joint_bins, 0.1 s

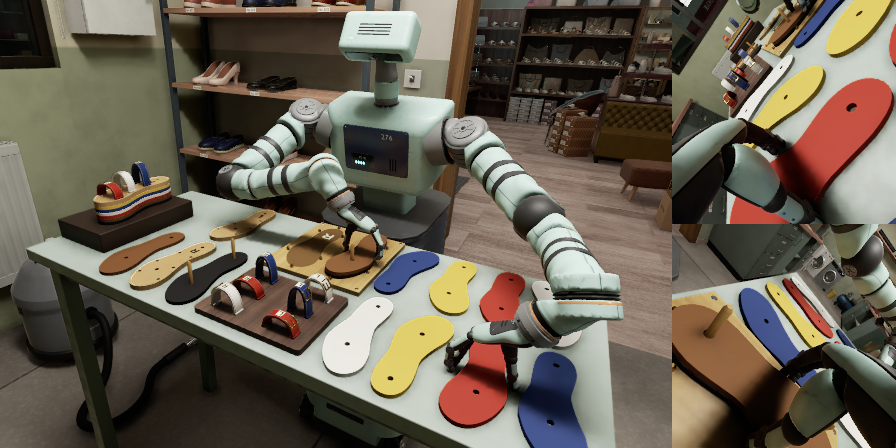R joints 71 28 -58 117 89 -83 27, 363 87 31, 3 1 -100, -2 100 1, 65, tips 12 -1 105, 17 76 105, 3 79 105. L joints 63 54 -20 41 134 -120 -55, 593 410 11, 5 -1 -100, -3 100 -1, 80, tips 13 7 104, 18 -85 105, 3 -86 105. Torso joints 170. Base. Camera 1151 446 473, -81 -44 -40, -49 87 3

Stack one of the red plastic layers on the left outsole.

128 128 128 128 128 128 128 160 128 124 128 128 130 128 128 129 128 129 127 128 126 128 128 127 238 128 126 128 128 130 128 128 130 128 128 128 128 128
